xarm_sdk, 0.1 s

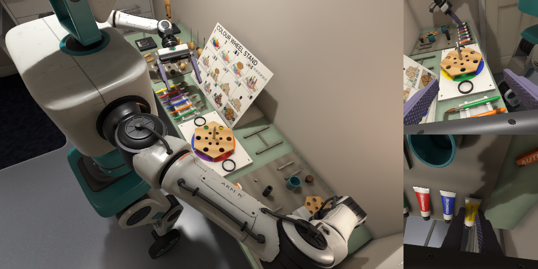R 237 -571 32, -51 11 -85, -21 -98 -1, 22. L 384 97 165, -25 -85 -47, -96 29 0, 128. Base. Camera -13 -482 787, 38 44 -82, 77 -63 2
right.set_servo_cartesian([236.9, -570.8, 31.7, -179.6, 31.6, -11.7])
right.set_gripper_position(146)
left.set_servo_cartesian([384.2, 96.6, 165.2, -179.6, -62.0, -107.0])
left.set_gripper_position(850)
base.move(0.0, 0.0, 0.0)

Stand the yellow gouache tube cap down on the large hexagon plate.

right.set_servo_cartesian([244.7, -561.7, 53.9, -177.6, 30.2, -9.1])
right.set_gripper_position(78)
left.set_servo_cartesian([384.2, 96.9, 165.1, -179.5, -62.0, -107.0])
